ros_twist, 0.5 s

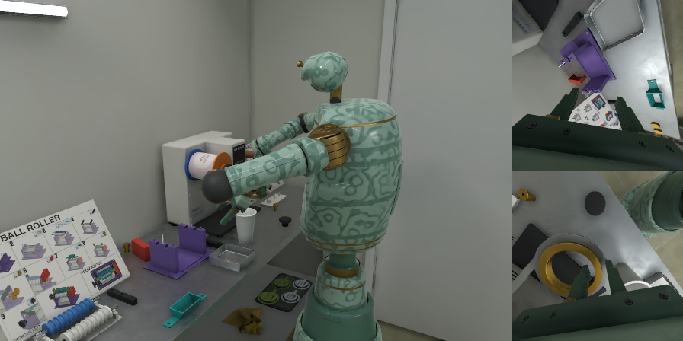R 370 -265 934, 1 0 -100, -72 70 -1, 30. L 408 119 988, 64 -1 -77, -43 83 -36, 66. Base. Camera -44 1329 1520, 25 -93 -28, -97 -26 -1

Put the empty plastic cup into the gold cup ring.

right_twist: {linear: {x: 0.019, y: 0.067, z: 0.090}, angular: {x: 0.14, y: -0.12, z: 0.00}}
right_gripper: {position: 0.078}
left_twist: {linear: {x: 0.000, y: 0.000, z: 0.000}, angular: {x: 0.00, y: 0.00, z: 0.00}}
left_gripper: {position: 0.066}
cmd_vel: {linear: {x: 0.000, y: 0.000}, angular: {z: 0.000}}
